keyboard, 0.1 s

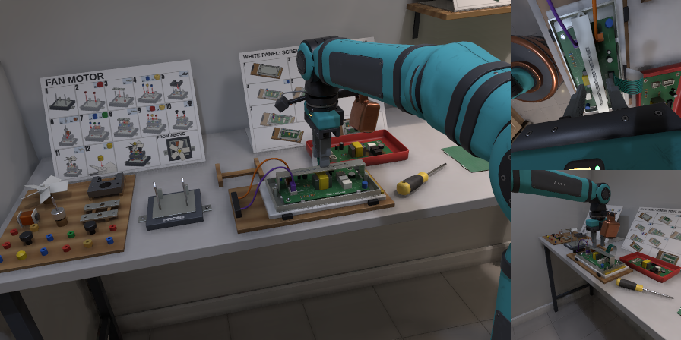R 115 451 829, 0 100 1, -17 -1 98, 38. Camera 566, -4 50 87, 100 8 0

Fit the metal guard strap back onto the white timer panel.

> r20 s2
